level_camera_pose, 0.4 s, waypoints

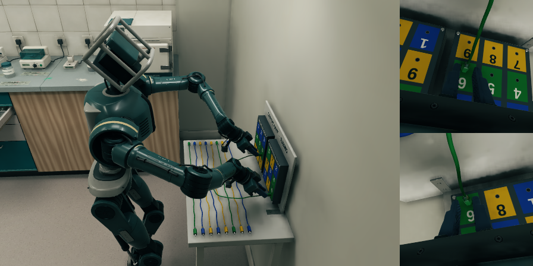R 285 946 939, 71 71 5, -7 0 100, 21. L 271 884 1140, 70 71 6, -8 0 100, 21. Base. Camera 1016, 1 56 83, 100 -1 0
R571736485571571505493500600021 L568721535570571506492500600021 B500500500

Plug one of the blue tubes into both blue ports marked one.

R552729474566570475535500594021 L547716552562571534452500588021
